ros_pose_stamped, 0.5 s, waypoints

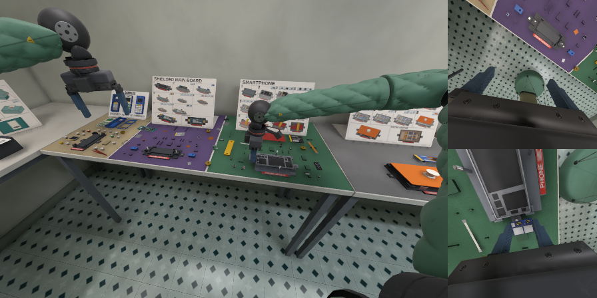R 628 -232 48, 0 1 -100, -94 35 0, 43. L 669 285 279, 0 0 -100, 0 -100 0, 110. Base. Camera 146 -15 486, 78 -14 -62, -17 -98 0
right_pose: {position: {x: 0.6280, y: -0.2324, z: 0.0482}, orientation: {x: -0.572, y: 0.820, z: 0.002, w: 0.001}}
right_gripper: {position: 0.0434}
left_pose: {position: {x: 0.6691, y: 0.2848, z: 0.2786}, orientation: {x: -1.000, y: 0.000, z: 0.001, w: 0.000}}
left_gripper: {position: 0.1100}
base: {forward: 0.0000, left: 0.0000, turn_left: 0.000}

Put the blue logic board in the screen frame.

right_pose: {position: {x: 0.6135, y: -0.2803, z: 0.0398}, orientation: {x: -0.572, y: 0.820, z: 0.002, w: -0.001}}
right_gripper: {position: 0.0408}
left_pose: {position: {x: 0.6697, y: 0.2841, z: 0.2785}, orientation: {x: -1.000, y: 0.000, z: 0.001, w: 0.001}}
